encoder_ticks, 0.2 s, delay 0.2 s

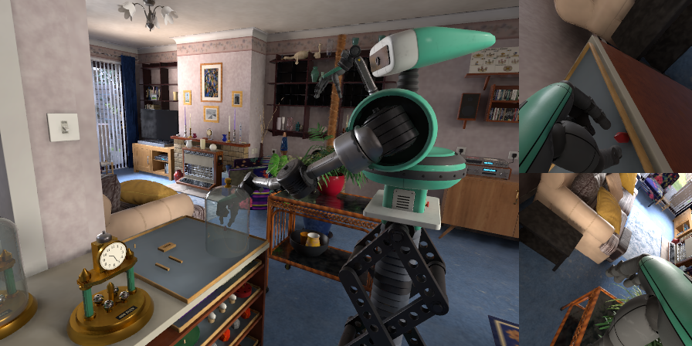R joints 90 73 -30 97 -99 115 -164, 380 -427 1402, -1 -1 -100, 100 -1 -1, 96, tips 15 -12 123, 21 106 124, 4 106 125, -13 107 122, -28 104 102. L joints 55 -3 -62 40 6 -62 46, 625 43 852, 0 30 -95, -100 1 0, 12, tips 15 -28 124, 15 -66 125, 6 -44 74, -10 -40 66, -22 -39 60. Torso joints 367. Base. Camera -65 957 1332, 49 -84 -22, -86 -51 4
3077,2875,1711,3150,917,3356,186,96,15,-12,123,21,106,124,4,106,125,-13,107,122,-28,104,102,2670,2014,1343,2502,2112,1346,2569,12,15,-28,124,15,-66,125,6,-44,74,-10,-40,66,-22,-39,60,367,0,0,2048

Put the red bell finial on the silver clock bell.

3076,2876,1711,3150,918,3355,187,96,15,-12,123,21,106,124,4,106,125,-13,107,122,-28,104,102,2697,1993,1255,2424,2174,1402,2606,3,15,-34,124,16,-62,125,6,-43,75,-10,-40,67,-21,-39,60,367,0,0,2048
